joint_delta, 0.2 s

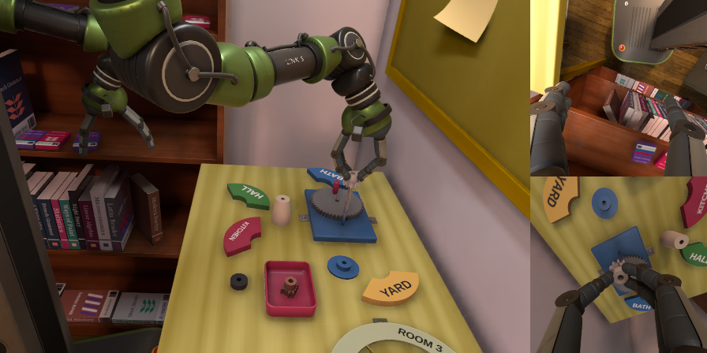R joints -26 16 75 -36 -73 -113, 568 -47 951, 0 0 -100, -81 58 0, 10, tips 0 -13 145, 12 13 146, -12 14 146. L joints 0 -46 121 0 -109 0, 107 221 913, 10 0 -100, -100 0 -10, 126, tips 0 75 145, 12 -74 147, -12 -74 147. Torso joints 815. Camera 174 -642 1339, 28 81 -51, 96 -28 7

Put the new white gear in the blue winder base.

R500500488498509507490t500509496i500493498m500491497
